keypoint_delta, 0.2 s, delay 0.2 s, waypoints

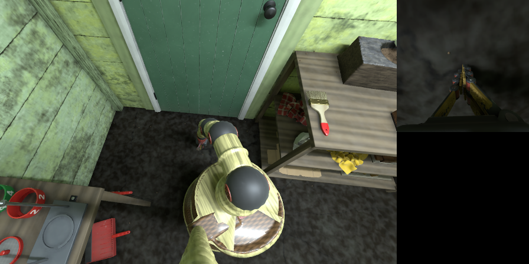R 31 1460 543, 0 100 0, -94 0 34, 0. Base. Head -25 64. Camera 1481, 0 90 43, 100 0 0

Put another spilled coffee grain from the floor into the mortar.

R513482468505500499492499504 B500500499
